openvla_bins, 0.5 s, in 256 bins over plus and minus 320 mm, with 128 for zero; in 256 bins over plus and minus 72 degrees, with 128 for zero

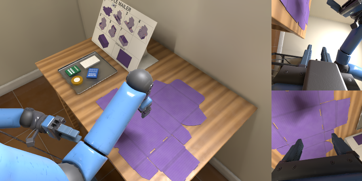R 5 58 769, -3 37 93, -64 -72 27, 85. L -223 171 734, 93 28 -23, 0 -64 -77, 30. Base. Camera 774, 0 -64 -77

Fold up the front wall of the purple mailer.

128 139 142 128 128 128 231 128 140 142 128 128 128 82 128 128 128
